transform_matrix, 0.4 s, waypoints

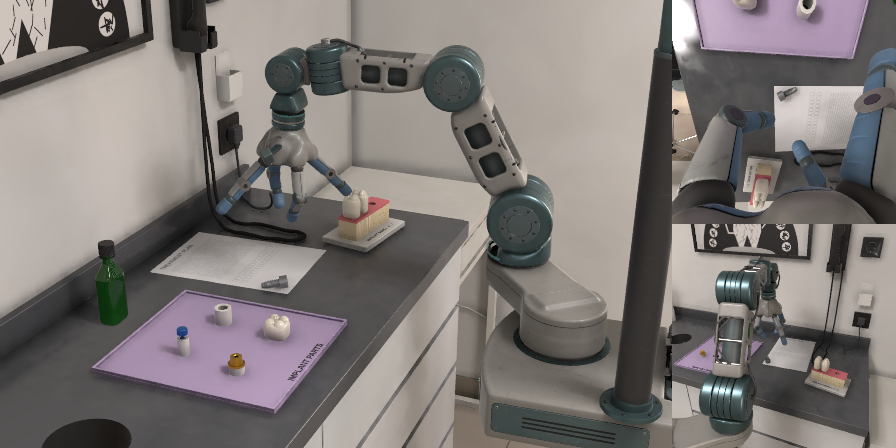R 588 -104 163, 7 -2 -100, 70 -71 6, 40, tips 0 -29 158, 124 0 138, 0 30 157, -124 0 138. Camera -52 1443 837, 30 -87 -39, -95 -33 -1
matrix: 0.709 0.702 0.072 0.588 0.705 -0.709 -0.019 -0.104 0.038 0.064 -0.997 0.163; gripper: 0.040; thumb: 0.000 -0.029 0.158; index: 0.124 0.000 0.138; middle: 0.000 0.030 0.157; ring: -0.124 0.000 0.138

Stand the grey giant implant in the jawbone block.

matrix: 0.925 0.381 -0.002 0.591 0.381 -0.925 -0.001 -0.089 -0.002 0.000 -1.000 0.050; thumb: 0.000 -0.030 0.157
